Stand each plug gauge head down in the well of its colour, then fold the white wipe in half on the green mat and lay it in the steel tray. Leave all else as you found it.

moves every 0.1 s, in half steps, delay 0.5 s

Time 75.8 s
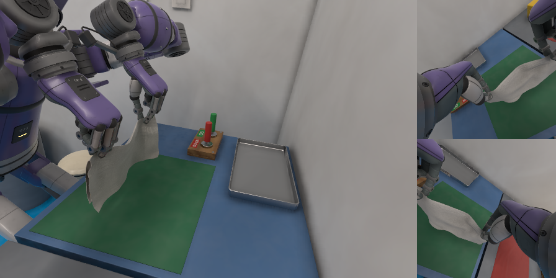C529 R456554330482598505595519475000t516539624i517553625m506545563r490543556e413519265 L467554371482598505405481525000t516461624i517447625m507455563r490457556e475515446

hold
hold
hold
hold
hold
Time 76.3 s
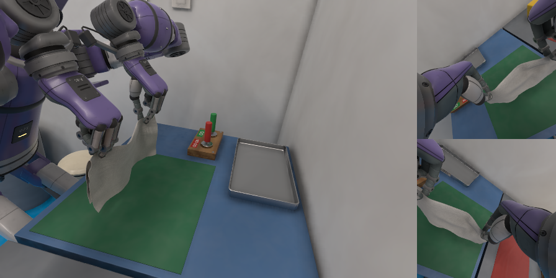C529 R456554330482598505595519475000t516539624i517553625m506545563r490543556e414519266 L467554371482598505405481525000t516461624i517447625m507455563r490457556e475515446

hold
hold
hold
hold
hold
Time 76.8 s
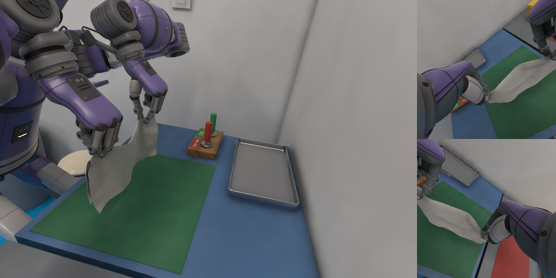C529 R456554330482598505595519475000t516539624i517553625m506545563r490543556e414519266 L467554371482598505405481525000t516461624i517447625m507455563r490457556e475515446

hold
hold
hold
hold
hold
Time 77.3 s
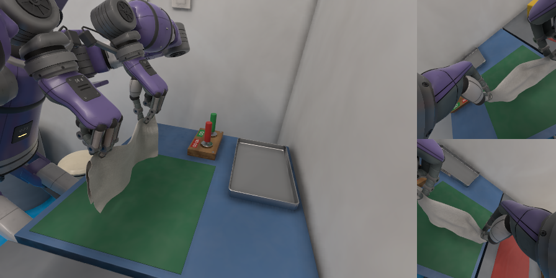C529 R456554330482598505595519475000t516539624i517553625m506545563r490543556e414519266 L467554371482598505405481525000t516461624i517447625m507455563r490457556e475515446

hold
R498504501 L498502501
R490518503501500502500 L490518503501500502500
R484536502501500504500e494512493 L484536502501500504500
R478550504501500504500e495516495 L478550504501500504500
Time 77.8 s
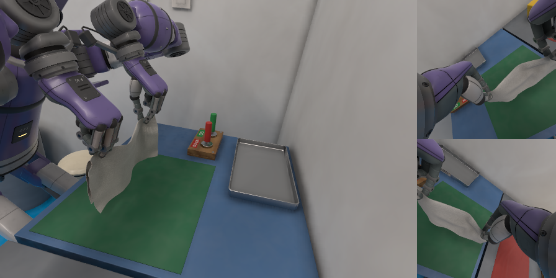C529 R456554330482598505595519475000t516539624i517553625m506545563r490543556e414519266 L467554371482598505405481525000t516461624i517447625m507455563r490457556e475515446

R482554503501500504500e496522493 L484554502501500504500
R512544497501500504500e503520497 L512546499501500504500
R549526488 L547526491
R571516486501500502500 L570514484501500502500
R579508484 L581508483
R582508481 L582508483
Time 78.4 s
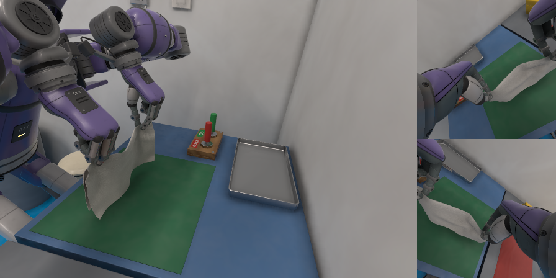C529 R454561331480598505595521475000t516539624i517553625m506545563r490543556e413521265 L464561371480598505405479525000t516461624i517447625m507455563r490457556e475518446

R582512481500500500500 L582512483500500500500e503508495
R574524483501500502500 L574524483
R566536485 L566536485500500500500
R555550488 L554550487501500502500
R547558489500500500500 L545558489
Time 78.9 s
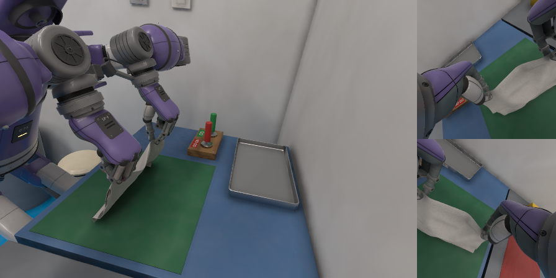C529 R468568328477597506594524476000t516539624i517553625m506545563r490543556e418526267 L478568368477597506406476525000t516461624i517447625m507455563r490457556e477525446

R539560491 L539558491
R533554493 L533554493498500501500
R527544494 L527544494
R521536494 L522536496e502512491
R518530497 L519530495
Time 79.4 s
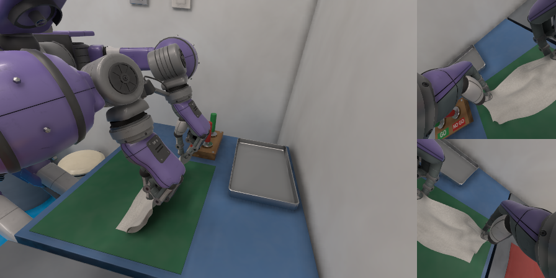C529 R484576324476597506594525476000t516539624i517553625m506545563r490543556e423530270 L495576364476597507406475524000t516461624i517447625m507455563r490457556e478529443

R518526497 L517526495
R512516497 L510516497
hold
L500500500
hold
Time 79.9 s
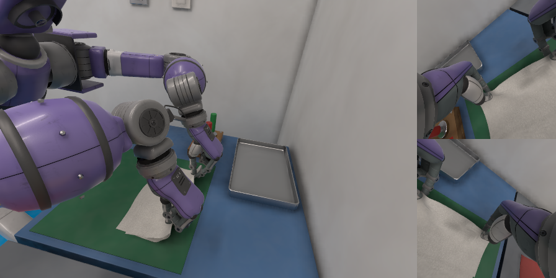C529 R493589322475597506593526476000t516539624i517553625m506545563r490543556e427537272 L503589363475597506407474525000t516461624i517447625m507455563r490457556e478536441

R502500499 L502500499
R510498497e508492506 L510498497
R520498496 L519498495
R522500496 L521500494
R517502495 L519502495
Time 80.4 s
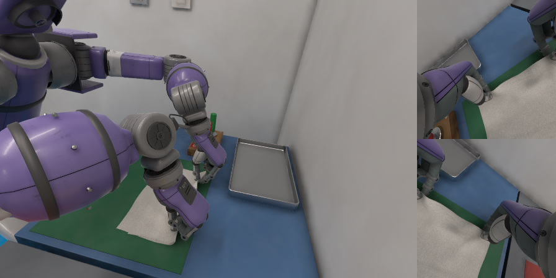C529 R495593322475597506594526476000t516539624i517553625m506545563r490543556e428538273 L505593362475597506407474525000t515461624i517447625m507455563r490457556e479538440

R510500497
R504500499 L504500499
hold
hold
Lt501490497i501510496
